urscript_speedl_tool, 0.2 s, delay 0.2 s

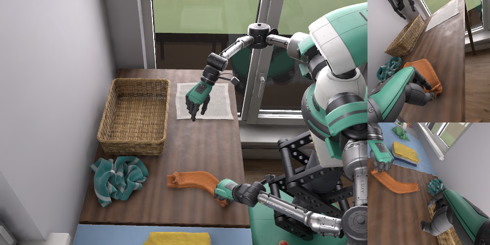R 59 969 968, -6 100 -7, -66 -9 -75, 25, tips 15 19 124, 15 75 126, 6 43 74, -10 40 66, -21 39 60. L 162 1125 684, -4 100 4, 60 6 -79, 0, tips 14 -35 125, 17 -52 126, 6 -44 74, -10 -40 66, -21 -39 60. Base. Camera 1141, 0 72 69, 100 0 0

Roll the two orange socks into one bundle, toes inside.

speedl(in_tool([0.000, 0.000, 0.000, 0.00, 0.00, 0.00]), a=5) # right
rq_move(190) # right
set_thumb([0.000, 0.000, 0.000]) # right
set_index([0.000, 0.000, 0.000]) # right
set_middle([0.000, 0.000, 0.000]) # right
set_ring([0.000, 0.000, 0.000]) # right
set_little([0.000, 0.000, 0.000]) # right
speedl(in_tool([-0.002, -0.004, -0.013, 0.00, -0.01, -0.03]), a=5) # left
rq_move(255) # left
set_thumb([0.007, -0.055, -0.020]) # left
set_index([0.015, 0.062, -0.027]) # left
set_middle([0.000, 0.000, -0.016]) # left
set_ring([0.000, 0.000, -0.013]) # left
set_little([0.000, -0.003, -0.009]) # left
set_base([0.000, 0.000, 0.00])
